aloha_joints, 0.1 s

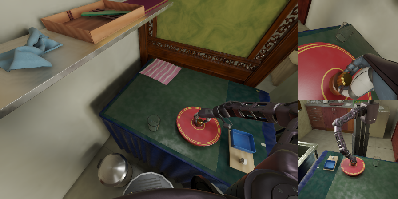R joints 77 70 -128 78 -18 32 73, 404 -369 98, 1 0 -100, 52 85 0, 25, tips 14 20 104, 20 58 105, 5 57 105, -9 35 47, -18 35 43. Torso joints 823. Base. Camera 126 -15 724, 62 -9 -78, -15 -99 0
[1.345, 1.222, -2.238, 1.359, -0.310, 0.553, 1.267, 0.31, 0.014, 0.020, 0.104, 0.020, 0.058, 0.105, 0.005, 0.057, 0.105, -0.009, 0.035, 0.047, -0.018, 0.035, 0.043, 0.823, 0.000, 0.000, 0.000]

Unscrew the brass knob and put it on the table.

[1.261, 1.077, -2.119, 1.084, -0.470, 1.000, 0.988, 0.13, 0.013, 0.034, 0.101, 0.019, 0.049, 0.104, 0.005, 0.050, 0.103, -0.009, 0.034, 0.047, -0.018, 0.035, 0.043, 0.823, 0.000, 0.000, 0.000]
